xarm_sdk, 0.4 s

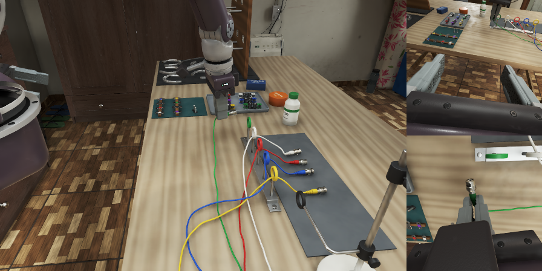R 583 -146 88, 14 1 -99, -64 -76 -9, 8. L 302 211 175, 73 -60 -32, -66 -74 -11, 94. Camera 1 -507 423, 70 51 -51, 58 -81 -1
right.set_servo_cartesian([582.9, -146.0, 88.4, -174.6, -5.6, -40.9])
right.set_gripper_position(75)
left.set_servo_cartesian([302.1, 210.9, 174.5, -160.7, -70.4, -59.7])
left.set_gripper_position(850)

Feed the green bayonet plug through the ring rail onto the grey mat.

right.set_servo_cartesian([574.1, -177.9, 79.4, -179.1, -0.9, -48.5])
right.set_gripper_position(0)
left.set_servo_cartesian([302.1, 210.6, 174.5, -160.5, -70.4, -60.0])
